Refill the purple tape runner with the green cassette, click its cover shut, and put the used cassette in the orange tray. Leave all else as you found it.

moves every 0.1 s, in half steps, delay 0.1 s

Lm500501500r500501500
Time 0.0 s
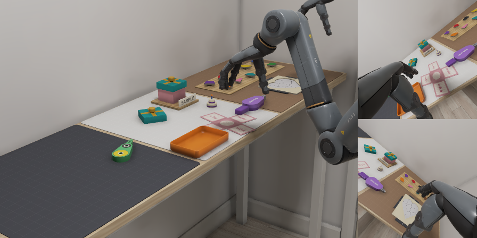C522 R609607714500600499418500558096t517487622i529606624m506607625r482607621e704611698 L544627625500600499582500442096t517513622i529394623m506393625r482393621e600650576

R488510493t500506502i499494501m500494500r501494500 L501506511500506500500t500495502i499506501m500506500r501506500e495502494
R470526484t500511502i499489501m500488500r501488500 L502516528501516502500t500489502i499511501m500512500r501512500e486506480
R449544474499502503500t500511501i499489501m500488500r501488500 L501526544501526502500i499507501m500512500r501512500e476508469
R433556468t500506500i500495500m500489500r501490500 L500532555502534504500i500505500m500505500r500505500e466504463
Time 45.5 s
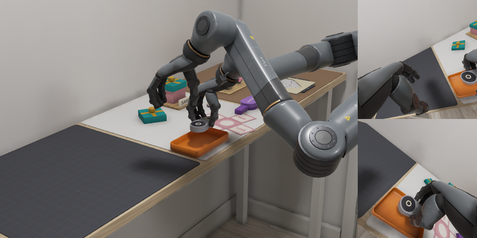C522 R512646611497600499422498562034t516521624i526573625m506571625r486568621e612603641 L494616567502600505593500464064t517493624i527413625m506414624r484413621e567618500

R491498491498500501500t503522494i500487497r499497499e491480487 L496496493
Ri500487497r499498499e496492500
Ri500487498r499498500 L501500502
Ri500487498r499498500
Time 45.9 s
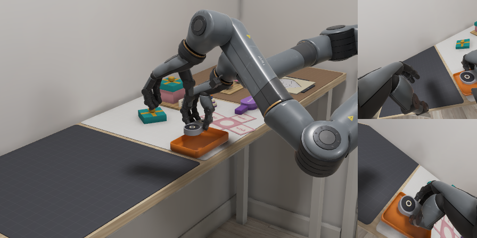C522 R509646609497600498422498562034t517522624i526574625m506571625r486568621e611600640 L493615565502600505594500465064t517493624i527413625m506414624r484413621e567618500

R502500499i500487498r499498500
Rt502521495i500486497r499497499
Ri500486497r499497499
R501502502i500486497r499497499
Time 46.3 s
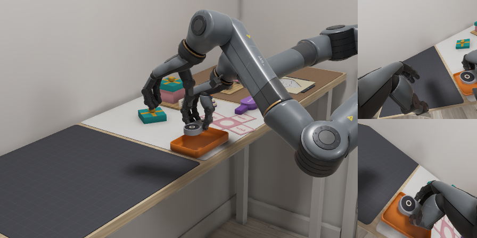C522 R510646609496600498422498562034t517522624i526574625m506571625r486568621e611600640 L493615565502600505594500465064t517493624i527413625m506414624r484413621e567618500

R503520501497504499500i500486497r499498500e500500500
R505538502496506497500i500486497r499498500e500500500
R505542502497504499500i500487497r499498500e499498503
R503536501i500487497r499497499e499496503
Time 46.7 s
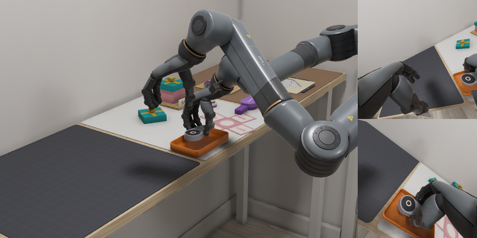C522 R510652609497600496424500564034t517522624i526574625m506571625r486568621e611600640 L493615565502600505594500465064t517493624i527413625m506414624r484413621e567618500

R502528499i500487497r499497499e496494497
R500524500t502516496i500490498m500496499r499498499e497498495
R500516500t500506499i500497500m500499500r500499500e498500496
R500510500t500499500i500501500m500501500r500501500e499496498
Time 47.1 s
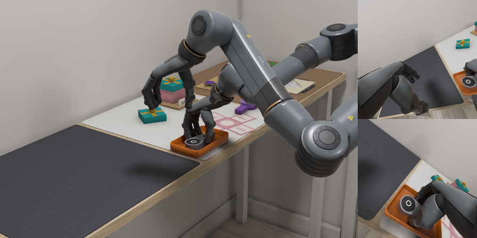C522 R510658609497600496424500565035t517521624i526574625m506571625r486568621e611600640 L493615565502600505594500465064t517493624i527413625m506414624r484413621e567618500

R502504499t500499500i500501500m500502500r500502500
Rt500499500i500502500m500502500r500503500
R501500502t500498500i500502500m500503500r500503500
Rt500497500i500504500m500503500r500504500
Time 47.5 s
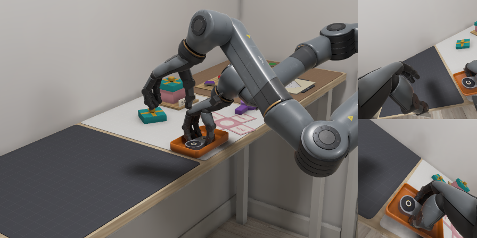C522 R510658609497600496424500565040t517519624i526576625m506574625r485571621e611599640 L493615565502600505594500465064t517493624i527413625m506414624r484413621e567618500

Rt500497500i500503500
Ri500500499r500505500
Ri500499500
hold
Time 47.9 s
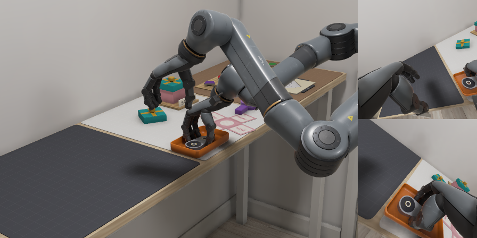C522 R510658609497600496424500565044t517516624i526578625m506576625r485576621e611599640 L493615565502600505594500465064t517493624i527413625m506414624r484413621e567618500

R500496500
R500490500
R500480500i500499500e495478503
R502472499t500501500e495462507
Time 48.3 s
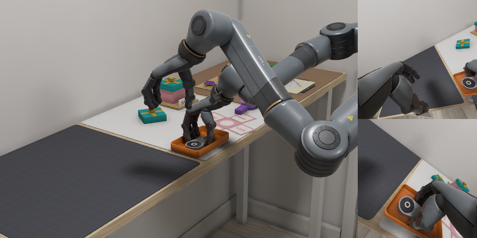C522 R510656609497600496424500565044t517516624i526578625m506576625r485577621e610597640 L493615565502600505594500465064t517493624i527413625m506414624r484413621e567618500

R502464499e495456507
R500458500e495454504
R506444499t500495500i500505500m500506500r500505500e496442511
R520430495t500489500i501510500m500511500r499511500e502430521 Le500502500
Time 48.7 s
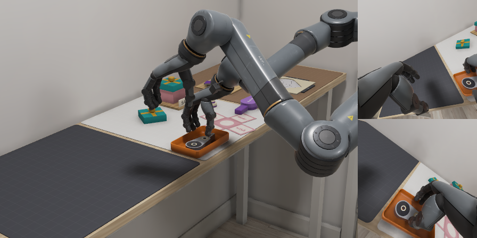C522 R511647609497600496424500565044t517516624i526578625m506577625r485578621e610586642 L493615565502600505594500465064t517493624i527413625m506414624r484413621e567618500

R530428494t500487500i501512500m500513500r499513500e505440529
R530434494r499509500e510452529
R522456496
R510480497
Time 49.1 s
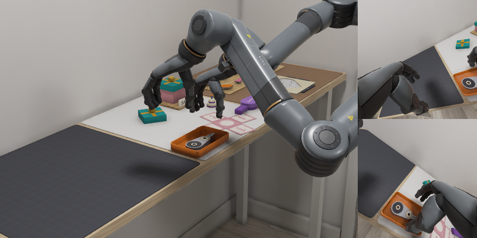C522 R517634608496600496424500565069t517504624i527589625m506590625r484590621e611576648 L493615565502600505594500465064t517493624i527413625m506414624r484413621e567618500

hold
hold
hold
hold
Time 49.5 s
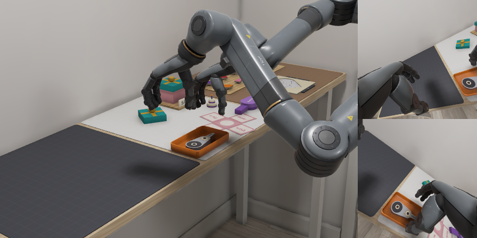C522 R517633607497600496424500565070t517504624i527589625m506590625r484590621e611575648 L493615565502600505594500465064t517493624i527413625m506414624r484413621e567618500

hold
hold
hold
hold
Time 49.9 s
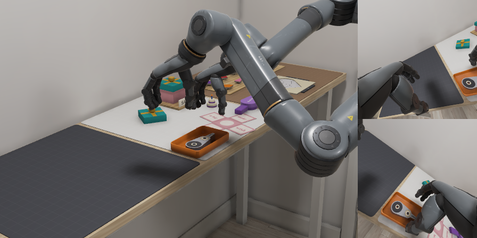C522 R517633607497600496424500565070t517504624i527589625m506590625r484590621e611575648 L493615565502600505594500465064t517493624i527413625m506414624r484413621e567618500

hold
hold
hold
hold
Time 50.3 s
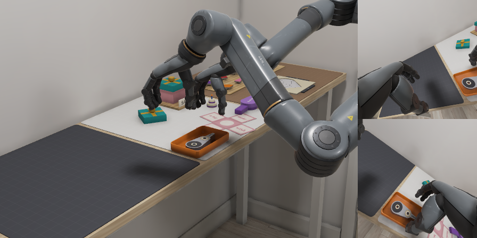C522 R517633607497600496424500565070t517504624i527589625m506590625r484590621e611575648 L493615565502600505594500465064t517493624i527413625m506414624r484413621e567618500

done
